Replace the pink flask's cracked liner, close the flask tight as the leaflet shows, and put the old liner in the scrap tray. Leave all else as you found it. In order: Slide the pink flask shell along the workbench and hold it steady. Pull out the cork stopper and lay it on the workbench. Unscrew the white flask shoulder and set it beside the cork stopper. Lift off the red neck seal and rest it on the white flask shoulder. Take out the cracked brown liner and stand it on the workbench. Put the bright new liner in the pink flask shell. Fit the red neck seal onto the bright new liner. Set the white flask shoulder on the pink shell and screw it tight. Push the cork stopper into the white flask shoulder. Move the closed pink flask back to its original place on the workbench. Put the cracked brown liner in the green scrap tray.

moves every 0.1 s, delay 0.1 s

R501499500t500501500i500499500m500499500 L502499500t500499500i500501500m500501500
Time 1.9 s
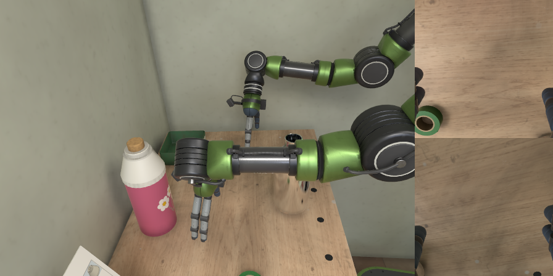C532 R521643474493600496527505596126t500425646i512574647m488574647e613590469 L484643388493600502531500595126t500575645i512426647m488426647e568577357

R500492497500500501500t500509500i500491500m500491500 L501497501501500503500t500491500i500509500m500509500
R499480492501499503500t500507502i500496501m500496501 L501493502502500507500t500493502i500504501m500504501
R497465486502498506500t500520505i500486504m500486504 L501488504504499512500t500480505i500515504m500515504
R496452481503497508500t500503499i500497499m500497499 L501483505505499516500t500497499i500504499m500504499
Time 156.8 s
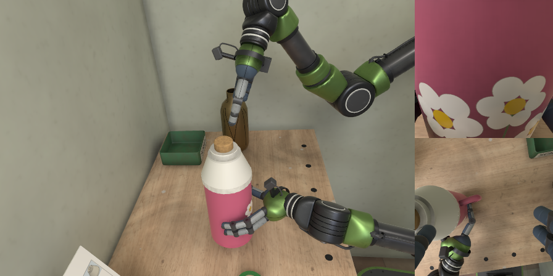C532 R509584421468594507524501597109t500436646i512562647m488563647e586598442 L494641390403518514514500599104t500559645i512438646m488438646e630643348

R515512566505506514500 L454486516500504500500
R516512566505506514500 L454489517500504500500
R517512566505506513500 L454490517500504501500
R517513566505506513500 L454493518500504501500
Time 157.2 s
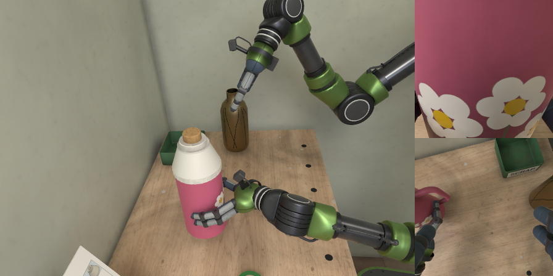C532 R513588445453587515531501595109t500436646i512562647m488563647e595611453 L477637396403518518518500598104t500559645i512438646m488438646e612640352

R517513565505506513500 L454496518500504500500
R518513565505505512500 L454498518501505500500
R518513564505505512500 L454501518501505500500
R519512563505505511500 L455505518500505500500
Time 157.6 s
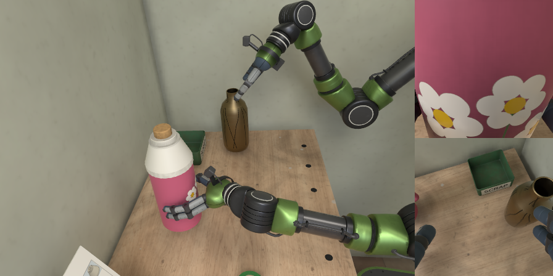C532 R518593468441578523537500593109t500436646i512562647m488563647e606621464 L460637402404517524524499597104t500559646i512438646m488438646e594633355

R518511560505506511500 L457510517500505500500
R516508549504505509500 L464517515500504500500
R512506535503504506500 L473521511500504500500
R508503519502502503500 L485521506
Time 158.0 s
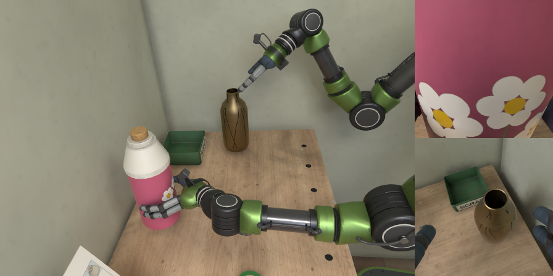C532 R523597487434569530542501591109t500436646i512562647m488563647e616627470 L446643408406517529529499596104t500559646i512438646m488438646e578622358

R504501508 L495516502
L501512500
L503509500
L502505500
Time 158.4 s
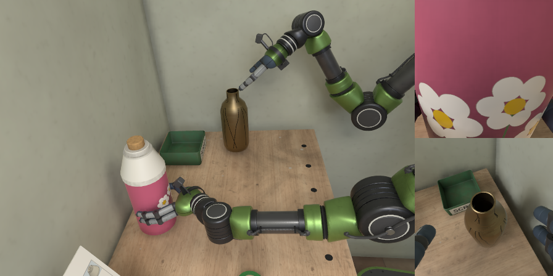C532 R523597489434568531543500590109t500436646i512562647m488563647e617628470 L444649409406517530530500595104t500559646i512438646m488438646e574619359

hold
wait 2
L502499499
hold
R501499499
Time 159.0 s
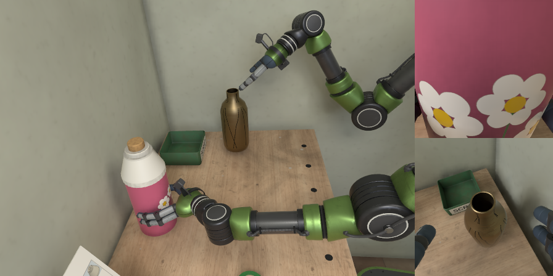C532 R523597489434568531543500590109t500436646i512562647m488563647e617628470 L444650409406517530530500595104t500559645i512438646m488438646e574618359

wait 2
R494506502t500507500i500493500m500492500 L502500499t500476501i500519502m500518502
R487514506t500511500i500489500m500488500 Lt500501500i500500501m500500501
R480521509t500511500i500489500m500488500 Lt500501500i500499500m500499500
R478524510t500511500i500489500m500488500 L503500499t500502500i500498500m500498500
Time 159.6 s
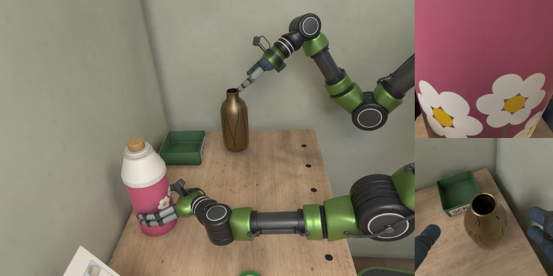C532 R519601490434569531543500590090t500446646i512553647m488553647e617628470 L444650409406517530530500595108t500561645i512436646m488436646e574618359

R480522509500499501500t500511500i500489500m500488500 L510498497t500503500i500497500m500497500
R483518508t500511500i500489500m500488500 L520496494t500509500i500493500m500493500
R487514507t500511500i500489500m500488500 L530493491t500514500i500491500m500491500
R490511506t500511500i500488500m500488500 L537491488t500510500i500494500m500494500
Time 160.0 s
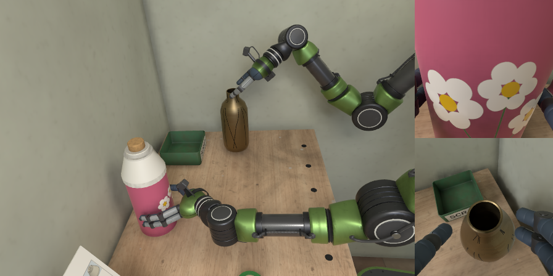C532 R512608493433568530542500591064t500459646i512541647m488539647e617628471 L449649407406518530530500595125t500570645i512428646m488428646e581624357

R494507504t500512500i500488500m500488500 L540491487
Rt500512500i500488500m500488500 L540491487500500500500
Rt500513500i500487500m500488500 L540489487499500496500
Rt500506500i500495500m500496500 L539486487498500493500
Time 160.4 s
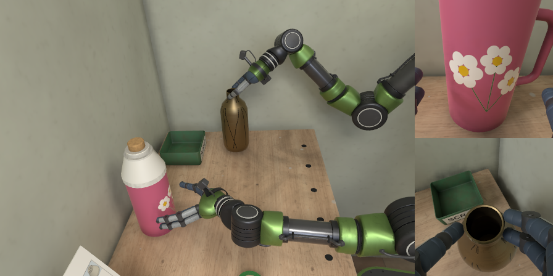C532 R511610494433568530542500591039t500471646i512528647m488526647e617628471 L463646403406519530530500595126t500575645i512426646m488426646e595634354

Rt500514495i500490497m500490497 L533486489498500493500
Rt500529487i500478492m500479492 L524489492498500494500
Rt500538479i500469487m500470487 L513493496
Rt500536481
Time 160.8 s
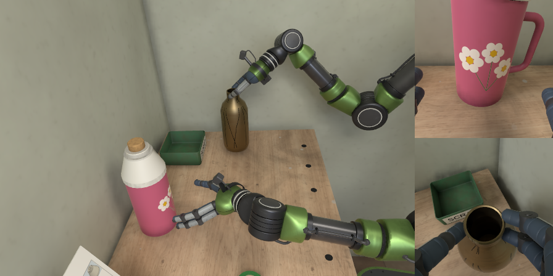C532 R511610494433568530542500591035t500475645i512528647m488526647e617628471 L472643399408527529530500595126t500575645i512426646m488426646e603637352

Rt500537481i500466486m500467486
Rt500536482
hold
R501497499
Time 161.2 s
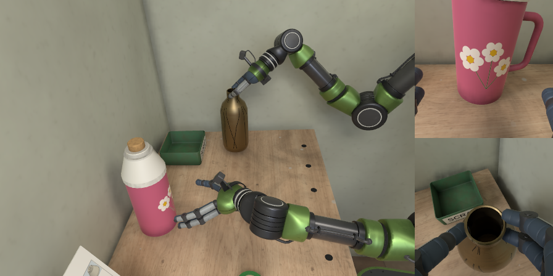C532 R510610494433568530542500591035t500475644i512528647m488526646e617628471 L473642399408528529530500595126t500575645i512426646m488426646e604637352

R501490500
R499480499
R492465499500499500500
R483455497501498500500
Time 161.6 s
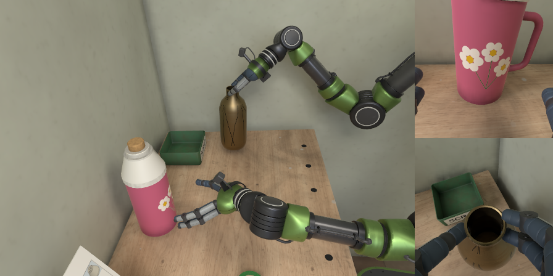C532 R509605494434568530542500591035t500475644i512528647m488526646e614626472 L473642400408527529530500595126t500575645i512426646m488426646e603637352

R470451496501496500500
R458455495501496500500
R448462495500495500500
R443469496500496500500
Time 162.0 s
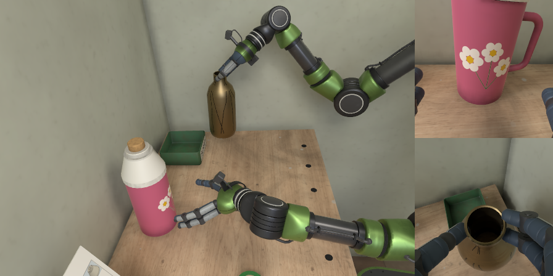C532 R496590493433569528537499593035t500475644i512528647m488526646e599612475 L473642400408527529530500595126t500575645i512426646m488426646e604637352

R440478496500495500500
R438486496501495500500
R438498496501495500500
R441508497501495500500
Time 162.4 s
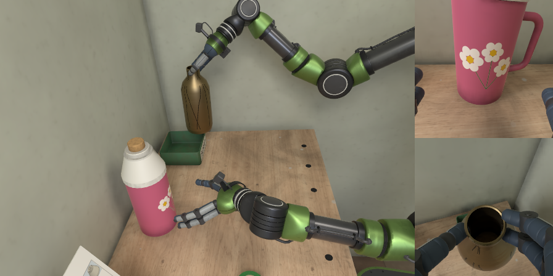C532 R473585492432569524532499595035t500475644i512528647m488526646e586594476 L473642400408527529530500595126t500575645i512426646m488426646e604637352

R455522498501495500500
R472531498
R488540500500498501500
R497543500
